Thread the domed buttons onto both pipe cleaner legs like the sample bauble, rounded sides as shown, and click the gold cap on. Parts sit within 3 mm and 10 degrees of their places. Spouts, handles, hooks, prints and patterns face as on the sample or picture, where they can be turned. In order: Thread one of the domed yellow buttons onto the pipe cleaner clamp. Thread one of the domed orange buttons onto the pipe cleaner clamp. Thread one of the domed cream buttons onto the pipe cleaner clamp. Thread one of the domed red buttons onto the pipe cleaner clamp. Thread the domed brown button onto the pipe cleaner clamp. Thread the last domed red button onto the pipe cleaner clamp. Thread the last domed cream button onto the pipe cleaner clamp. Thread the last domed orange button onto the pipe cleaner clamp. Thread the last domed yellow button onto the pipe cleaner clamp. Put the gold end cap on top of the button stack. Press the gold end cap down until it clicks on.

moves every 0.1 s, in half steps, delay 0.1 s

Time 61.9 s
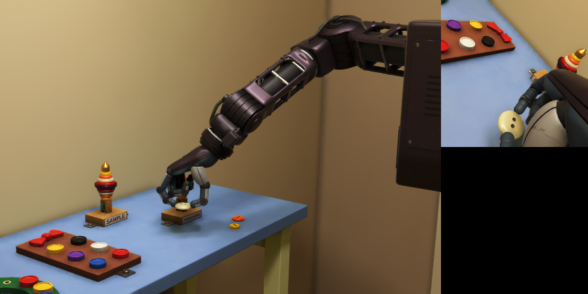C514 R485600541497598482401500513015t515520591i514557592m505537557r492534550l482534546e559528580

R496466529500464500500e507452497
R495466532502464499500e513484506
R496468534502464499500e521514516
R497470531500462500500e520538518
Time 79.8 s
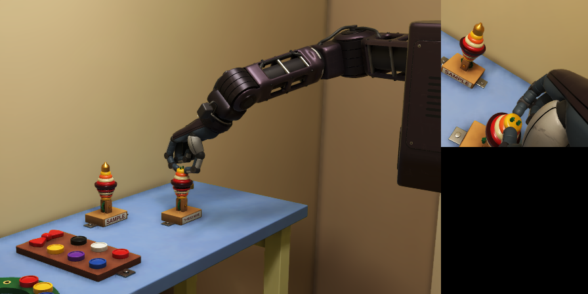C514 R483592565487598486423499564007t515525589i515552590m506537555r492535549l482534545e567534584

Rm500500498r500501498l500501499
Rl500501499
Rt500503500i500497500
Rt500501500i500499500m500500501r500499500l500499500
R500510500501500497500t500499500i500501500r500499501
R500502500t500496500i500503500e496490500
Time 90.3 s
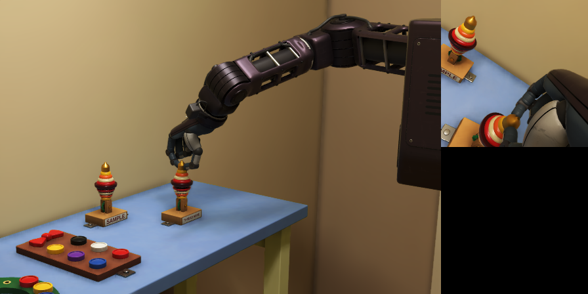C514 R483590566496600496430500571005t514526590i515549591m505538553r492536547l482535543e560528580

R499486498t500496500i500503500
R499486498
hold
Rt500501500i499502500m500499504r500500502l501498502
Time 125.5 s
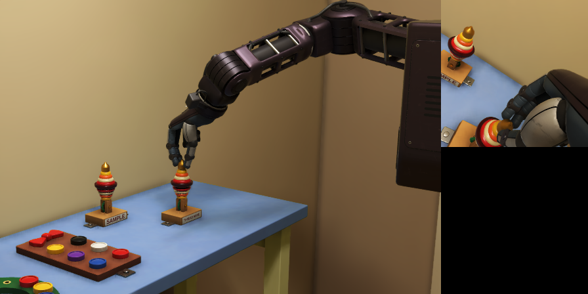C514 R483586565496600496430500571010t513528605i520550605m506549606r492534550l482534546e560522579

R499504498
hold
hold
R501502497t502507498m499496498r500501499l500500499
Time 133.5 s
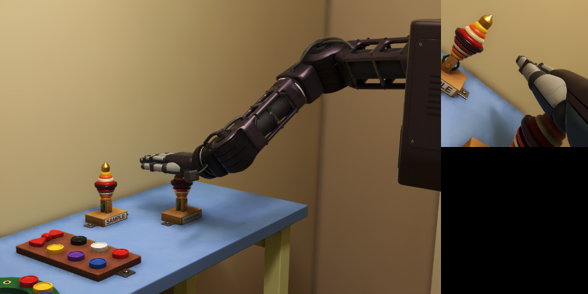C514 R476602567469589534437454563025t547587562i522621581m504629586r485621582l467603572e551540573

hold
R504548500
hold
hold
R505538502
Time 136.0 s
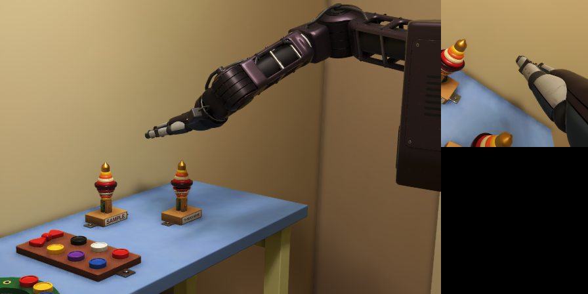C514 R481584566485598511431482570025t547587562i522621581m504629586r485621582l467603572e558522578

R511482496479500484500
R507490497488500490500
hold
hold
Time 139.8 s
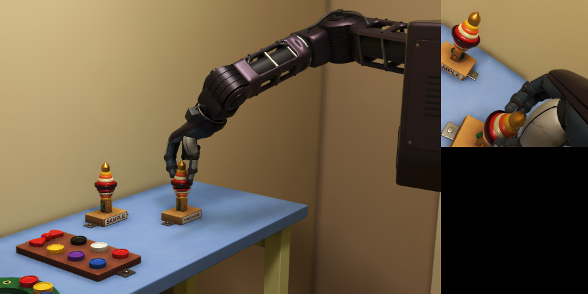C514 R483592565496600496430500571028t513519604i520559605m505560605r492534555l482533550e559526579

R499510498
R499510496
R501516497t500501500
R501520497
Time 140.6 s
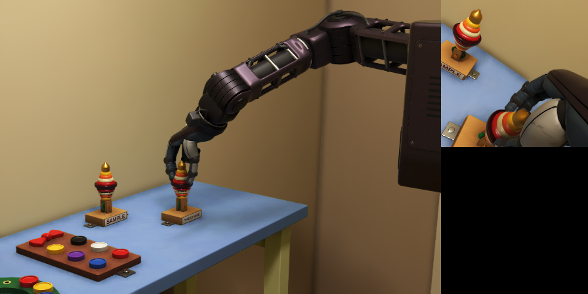C514 R483593565495600497430499571028t512519604i520559605m505559604r492534555l482533550e559526579

Rr500500497
Rl500500498
Rr500501498
hold
R499532498
R499520498
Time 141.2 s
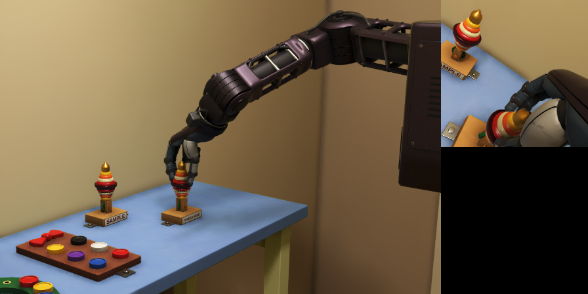C514 R483593565495600497430498571028t512519604i520559605m505559604r492535552l482533547e558527579

R499504498
R501488497
R501472497r500500499l500501499
R501468497t501503500m500498500
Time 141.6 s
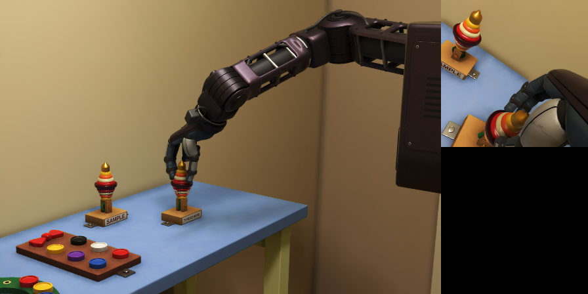C514 R483592565497600496430500571026t512521604i520559605m505559605r492535552l482533547e559526579

R501472497t500499500i500501500m500501500r499500500
Rt500496500r500500503l500500503
R499494498
Rt500498500i500501500
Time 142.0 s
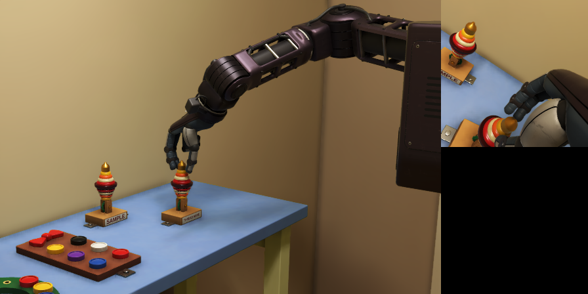C514 R483588565496600496430500571025t513521604i520558605m505558605r492535553l482533548e560523579

Rr500500502
Rt500502500i500498500m500499500r500499502l501499501
Rt500504500i500495500m500496500
hold
Rt500503500i500496500m500496500
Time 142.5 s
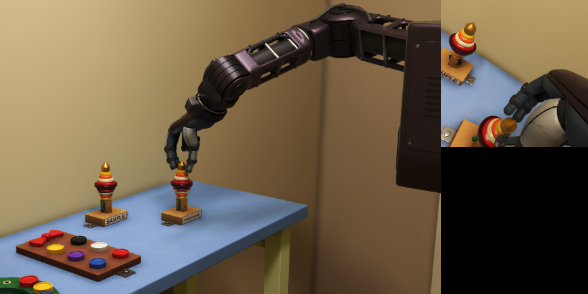C514 R483587565496600496430500571021t513522604i520556605m505556605r492534556l482533550e560523579

Ri500499500m500499500
Rt501510497i499495498m500496498r500500499l500500499
Rt500501500i500499500m500500501r499500500l500501500
Rt501511497i499494499m500495499r500500499l500500499
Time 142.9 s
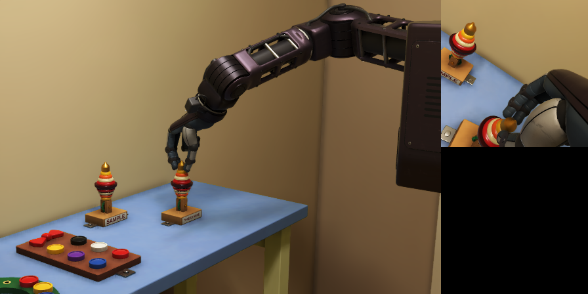C514 R483587565496600496430500571012t513527603i519552605m505552604r492534555l482533550e560523579

Rt502521491i499489496m499490496r500500497l500500498
Rt503525489i498487495m499488494
Rt502520492m499490496l501500498
Rt501511496i499494498m500494498r500500498l501501498
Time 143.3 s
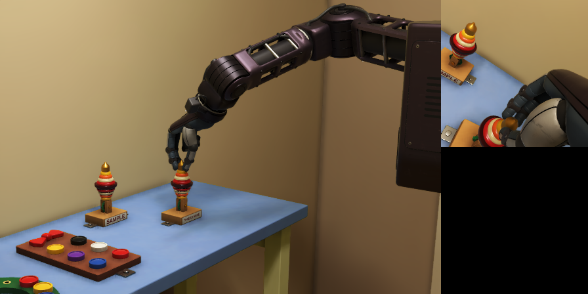C514 R483587565496600496430500571008t513530603i519550604m504551604r492534553l482533548e560523579

Rt500502500i500498500m501498500r500500498
R502502499t500499500i500500501m501500500r500500498l500500498
R502506499t500499500m501501500r500501498l500500498
R499510498r500501499l500501499
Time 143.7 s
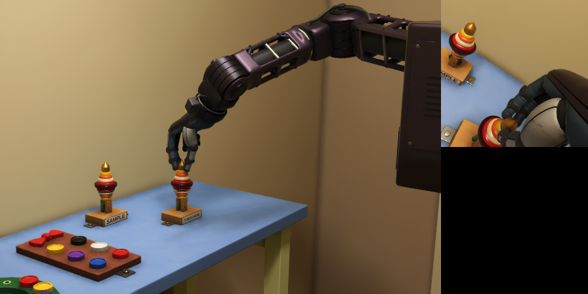C514 R483587565496600496430500571011t513528604i520551605m505551605r492534550l482533545e560523579

R499512498t500499500i500500499m500501500r500501501l500500501
R501516497r500500502l500500502
R501520497t501502500
R501524497t501506499i500497500m500498500
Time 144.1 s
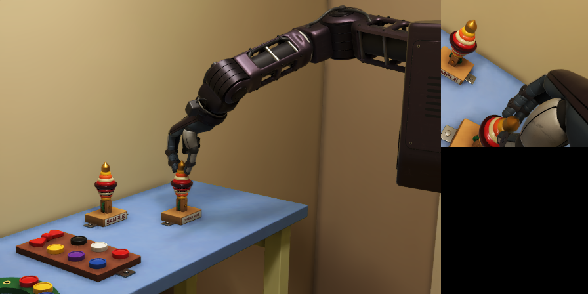C514 R483589565496600497430500571015t513525604i520552605m505553605r492534551l482534546e560525579

R500526496t501508498m500496499
R500526496m500497499
R501530497t501507499
R501532497
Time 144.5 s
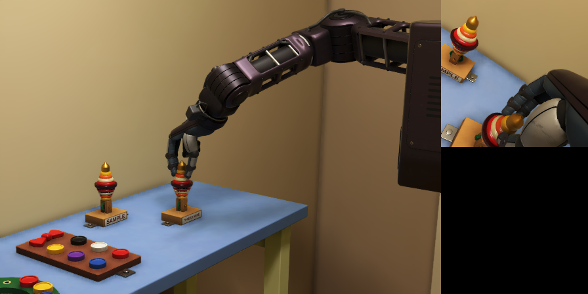C514 R483591565495600497430499571016t512524604i521553606m505553604r492534552l482534547e559526579

R501534497
hold
hold
hold
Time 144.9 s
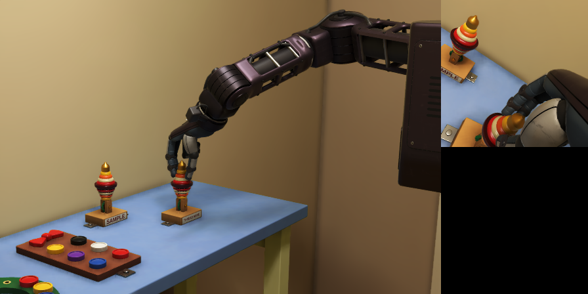C514 R483591565494600497430498571018t512522605i521553606m505552603r492534552l482534547e559527579

Rt502512497i499494498m500497501
Rr500500499
R501520497t501505499i499498499m500498500
R501508497t500499500i500501500m500501500r500500501
R501494497t500497500i500503500m500502500r500500501
R503480497t500497500i500503500m500503500
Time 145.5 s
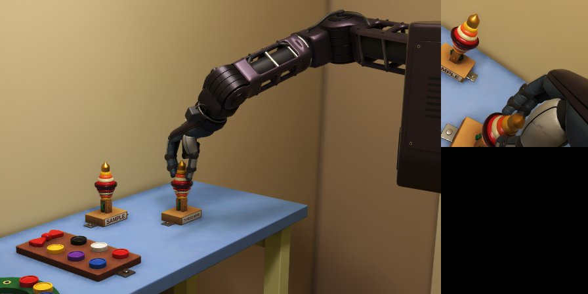C514 R483591565496600497430500571020t511521604i521554606m505553602r492534552l482534547e559526579

R502468495e504478500
R502462495t501500500i500504500m500501501r500500501l500500501e504474499
R500470496t501501500i499503500m500501502r500500502e504478499
R501480497i499501500m500502502l500500501
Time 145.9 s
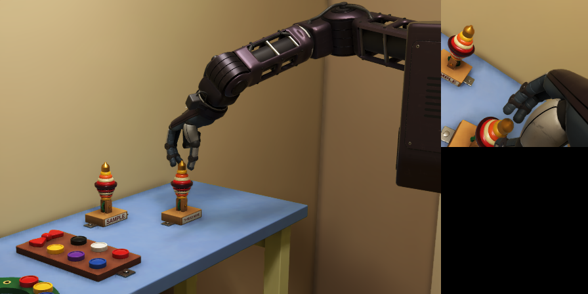C514 R483584565496600496430500571025t512519604i521559606m505556603r492534553l482534547e560522579

R501490497r500500502l500500501
Rm500502501l500500501
Rl500500501
Rr500500501l501499502
Rt500503500i500497500m500498500
Rt500511500i500494500m500490500
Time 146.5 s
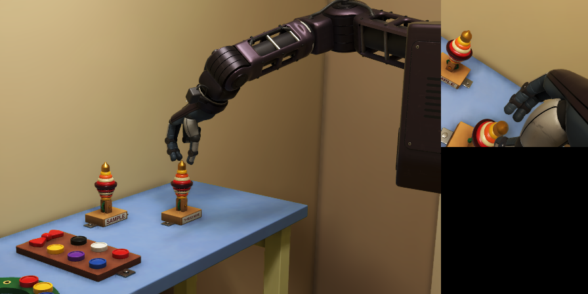C514 R483583565496600496430500571026t512520604i520558606m505558605r492534555l482533550e561521579

R499500498i500494500
Rt500505500i500494500m500495500
Rt501502499i500497499
Rt501511496i499493498m500495498r500500499l500500499
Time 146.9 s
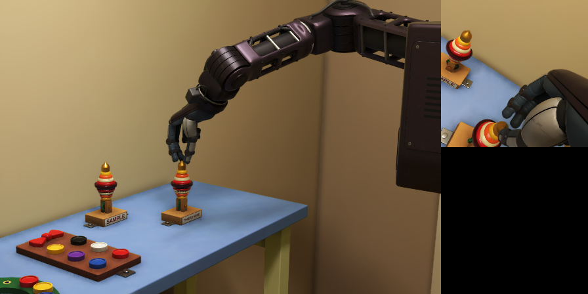C514 R483583565496600496430500571009t512529605i520552606m505549605r492534555l483533550e561521579

Rt500502499i500498499m500499499r499500500l499500500
Rt501509497i499495499m500495498r500500499l500500499
Rt502516493i499492497m499492496r500500497l500500498
Rt503519490i498490496m499490495l501500498
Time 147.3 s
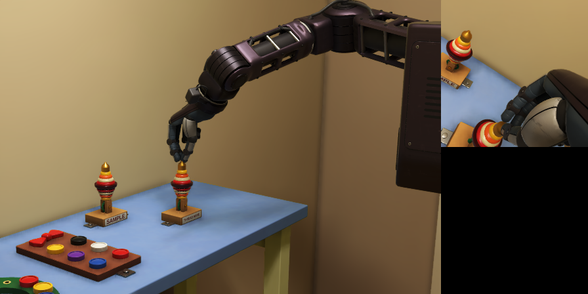C514 R483583565496600496430500571000t513535602i519547604m505546604r492534555l482533550e561521579

Rt499491503i501504502m500504502r499500500l501500500
Rt499489504r500500502l500500502
hold
R501502497r500500502
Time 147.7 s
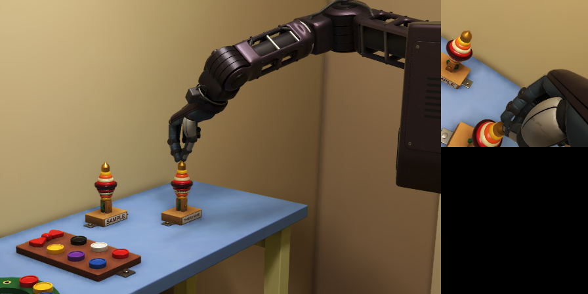C514 R483583565496600496430500571002t513533603i520547605m505547605r492534554l482533549e561521579

Rr500500501
R501502497
R499502498
R499504498
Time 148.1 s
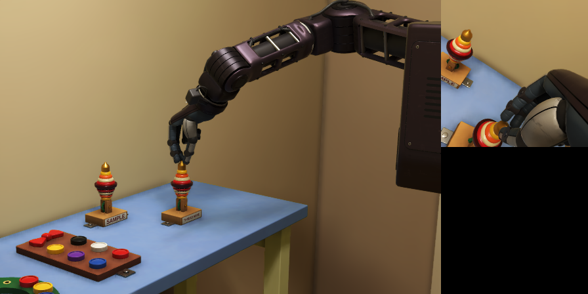C514 R483584565496600496430500571005t513531604i520548605m505548605r492534555l482533550e561521579

R501508497
R501510497
R501512497
R501512497m500499500
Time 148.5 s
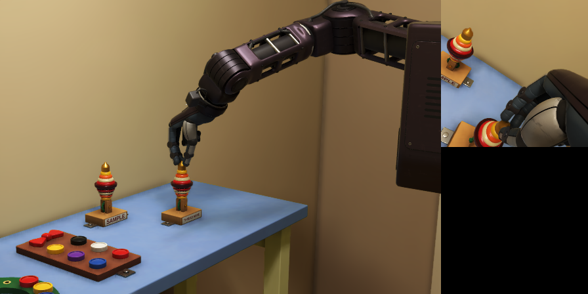C514 R483585565496600496430500571006t513530604i520548606m505549605r492534555l482533550e560522579

hold
Rt500502500
Ri500499499
R501508497t500502500i499498499
Rt501508498i499495499m500496499r500500499l500500499
R501510497t502514495i498492498m500494497r500500497l501500498
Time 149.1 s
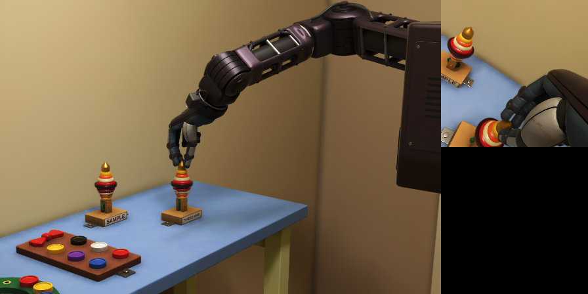C514 R483585565496600497430499571007t512529605i520548605m505549605r492534555l482533550e560522579

R501512497t502519493i498490497m500492496
Rt502518493m499491496r500500498l501500498
R499514498r500500498l500500498
R499516498r500500498
R502518499r500500498l500500498
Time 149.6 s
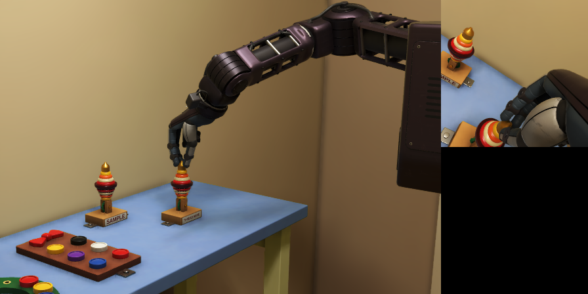C514 R483585565495600497430499571005t511530604i520547606m504548605r492534552l483533547e560523579

R502520499
R502522499r500500498l501501498
R502524499
R500526500
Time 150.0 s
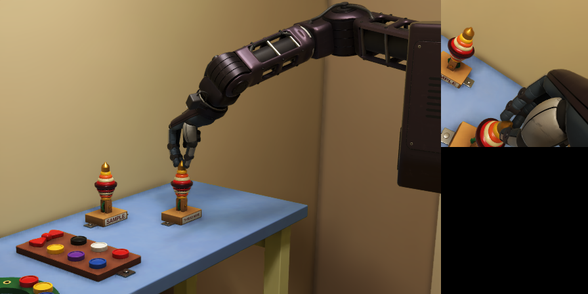C514 R483585565495600497430499571005t511530604i520547606m504548605r492534550l483533545e560523579

R500528500i498491496m501492496r500501498l500501499
R502530499
R501532497
hold
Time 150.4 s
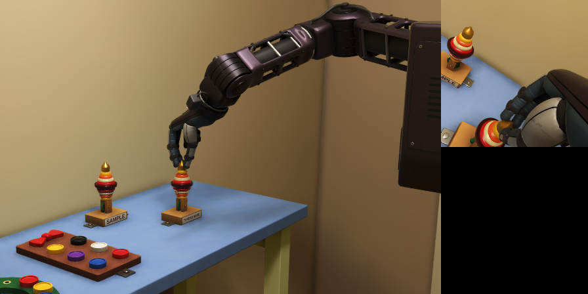C514 R483586565495600497430498571006t511530604i520548605m505549605r492535548l482535543e560523579

Rr499501499l499501499
hold
hold
R499520498
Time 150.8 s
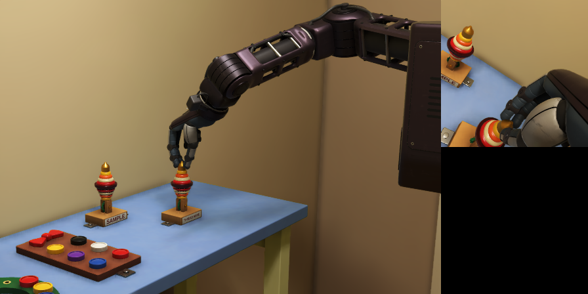C514 R483586565495600497430498571006t511530604i520548605m505549605r491535547l481536543e560523579

R499512498
R499506498
R499500498
R499496498
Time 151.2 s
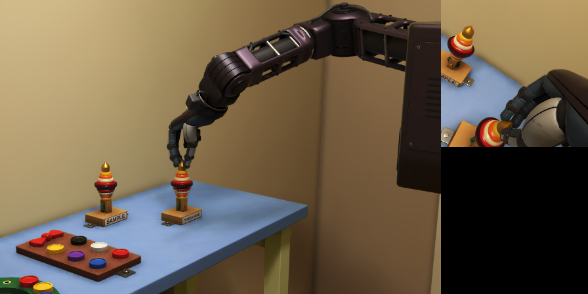C514 R483586565496600496430500571005t511531604i520548605m506549605r491535547l481536542e560523579

R499494498
hold
hold
Rt503512495i499495498m499492496r500501500
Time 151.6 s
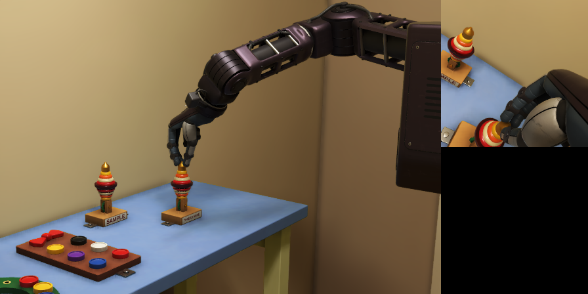C514 R483585565496600496430500571002t511533603i520545605m506549605r491535547l481536542e560523579

Rt502504499i500499500m499494498r500500501l501499501
R501500497t501502499m499496498
R501498497t500501500m500499499
R501494497t500499500i500501500m501501500r500500499l500501499
R501482497t500498500i500503500m501504500
R503468497t500496500i500506500m500506500
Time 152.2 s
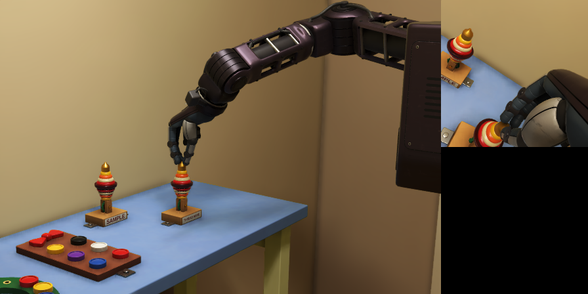C514 R483584565496600496430500571004t511532604i520546605m506549605r491535547l481535543e560522579

R515444488t501484501i500517501m500516500r500498502l500499501e513460499
R529424476t501481501i500519501m500516500r500499505l501498504e522430496
R550426462r500499504l501498505e529418493
R562442455t501492500m499505500r500500503l500499503e535422491
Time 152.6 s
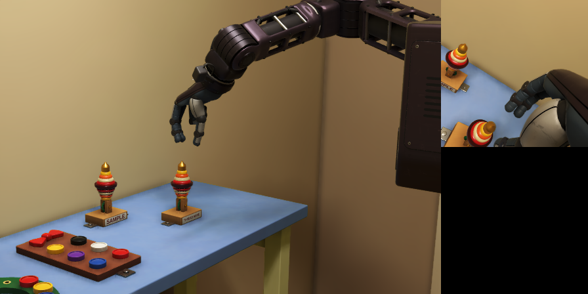C514 R487571562496600496430500571037t512516605i520564606m506566605r491534550l482534545e563514579

R554462462i500503500e528440489
R537478473r500500502l500500501e519456488
R518490485t500499500e508476493
Rr500500502l501500501
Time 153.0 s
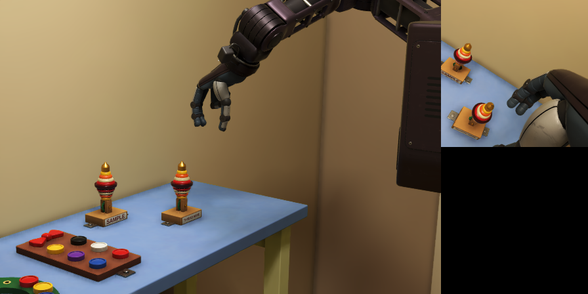C514 R497564555496600496430500571045t513511605i520569606m505568605r491534553l481533548e569500577

Rr500500502l501500501
Rl500500501
Rl500500501
Rr500500501l500500501
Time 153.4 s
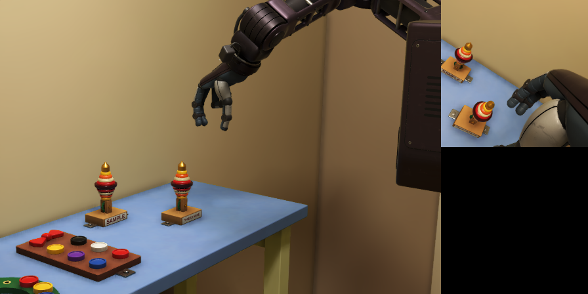C514 R497564555496600496430500571046t513510605i520569606m505568605r492534555l482533549e569499577

hold
hold
hold
hold
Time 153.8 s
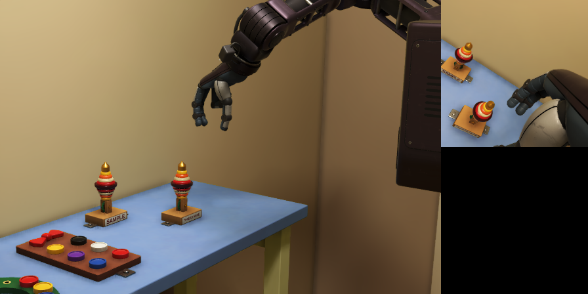C514 R497564555496600496430500571046t513510605i520569606m505568605r492534556l482533550e569499577

hold
hold
hold
hold
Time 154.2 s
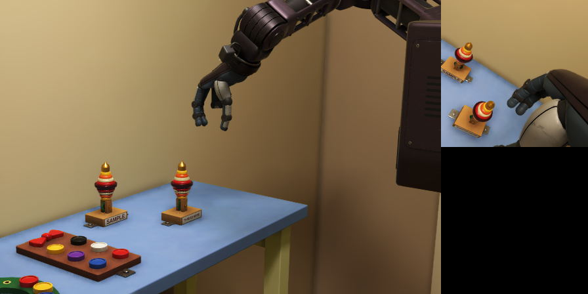C514 R497564555496600496430500571046t513510605i520569606m505568605r492534556l482533550e569499577

done
